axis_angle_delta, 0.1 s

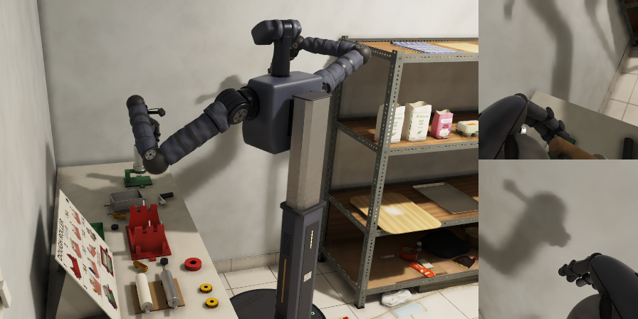R 458 -438 447, 0 0 -100, 100 0 0, 96, tips 15 -12 123, 21 106 124, 4 106 125, -13 107 122, -28 104 102. L 483 294 260, 0 0 -100, -50 86 0, 13, tips 16 -33 124, 23 -62 125, 6 -60 125, -10 -42 56, -22 -41 51. Base. Camera -1157 1358 961, 67 -64 -37, -68 -73 4

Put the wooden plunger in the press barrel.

right position: 0.0 0.0 0.0; rotation: 0.93 0.33 0.16 0.1
left position: 3.8 -1.0 3.6; rotation: -0.16 -0.21 0.96 2.6; gripper: 0.0; thumb: 0.0 -2.0 -0.7; index: -0.2 1.1 -0.3; middle: 0.0 1.0 -0.4; ring: 0.0 -0.1 -0.1; little: 0.1 0.1 0.1
base: 0.0 0.0 0.0
